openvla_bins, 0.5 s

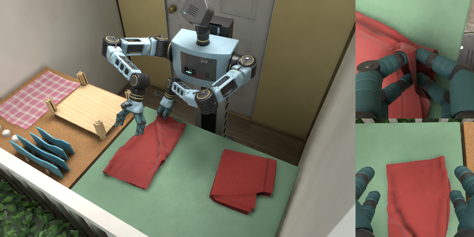R -219 43 1319, -25 93 27, -86 -34 38, 99, tips 19 -58 131, 19 58 131, -19 58 131, -19 -58 131. L -87 -15 1701, -30 78 55, 43 -40 81, 0, tips 19 7 128, 19 -7 129, -19 -6 129, -19 7 129. Base. Camera 1282, -6 -67 -74

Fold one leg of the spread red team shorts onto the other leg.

128 128 128 128 128 128 227 128 128 128 128 128 128 128 128 128 128 128 128 128 128 128 128 128 128 0 128 128 128 128 128 128 128 128 128 128 128 128 128 128 128
